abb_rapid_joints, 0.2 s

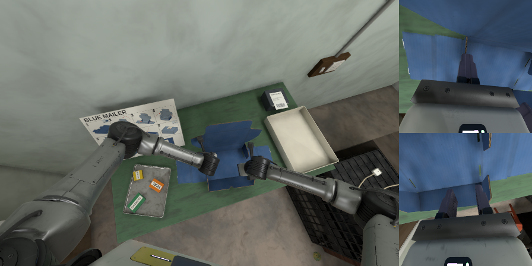R joints 53 42 -103 108 42 -62 61, 376 -175 110, 12 5 -99, 36 -93 0, 40. L joints 51 15 -107 94 27 -80 119, 394 25 88, 36 13 -92, 36 -93 1, 0. Torso joints 540. Base. Head 13 69. Camera 214 13 883, 35 8 -93, 23 -97 0
T_ROB_R: MoveAbsJ [53.2,41.9,-103.4,108.2,41.5,-62.1,60.9], vmax, fine, tool0;
T_ROB_R: g_MoveTo 39.6;
T_ROB_L: MoveAbsJ [51.1,14.9,-107.0,93.8,26.8,-79.9,119.2], vmax, fine, tool0;
T_ROB_L: g_MoveTo 0.0;
Set_torso [539.7];
Set_base [0.0,0.0,0.0];
Set_head [13.2,68.8];

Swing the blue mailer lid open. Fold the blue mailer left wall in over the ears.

T_ROB_R: MoveAbsJ [52.4,49.4,-104.4,112.8,33.4,-57.2,62.8], vmax, fine, tool0;
T_ROB_L: MoveAbsJ [50.9,14.8,-107.4,92.7,26.3,-79.5,119.1], vmax, fine, tool0;
Set_base [-0.1,-0.1,0.0];
